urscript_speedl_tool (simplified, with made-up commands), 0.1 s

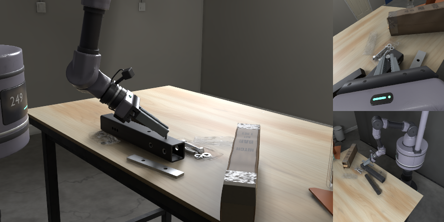R -6 357 1074, 80 59 4, 3 3 -100, 15. Camera 433, 0 27 96, 100 -1 0

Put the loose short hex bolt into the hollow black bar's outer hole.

speedl(in_tool([-0.019, 0.001, 0.014, 0.00, 0.00, 0.00]), a=5)
rq_move(255)
